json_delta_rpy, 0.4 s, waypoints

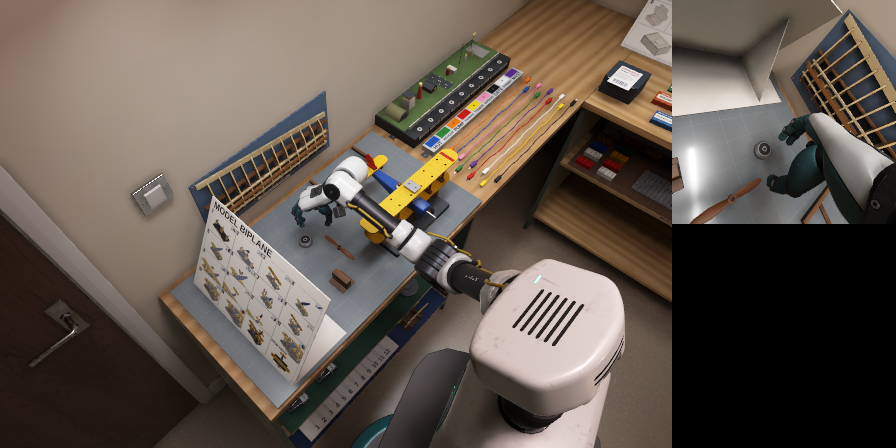R 574 -381 964, -1 1 -100, 92 39 0, 56, tips 15 11 124, 24 82 126, 6 82 126, -10 41 66, -22 39 59. Base. Camera 105 239 2071, 31 -48 -82, -87 -49 -4

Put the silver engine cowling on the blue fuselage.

{"arm": {"position": {"x": 26.6, "y": 20.0, "z": -66.3}, "rotation": {"roll": -0.8, "pitch": -0.1, "yaw": -7.9}, "thumb": {"thumb_x": 0.1, "thumb_y": 0.1, "thumb_z": 0.0}, "index": {"index_x": 0.1, "index_y": 0.2, "index_z": 0.0}, "middle": {"middle_x": 0.0, "middle_y": 0.1, "middle_z": 0.0}, "ring": {"ring_x": 0.0, "ring_y": 0.0, "ring_z": 0.2}, "little": {"little_x": 0.9, "little_y": -0.7, "little_z": 0.1}}, "base": {"forward": 0.0, "left": -0.1, "turn_left": 0.0}}
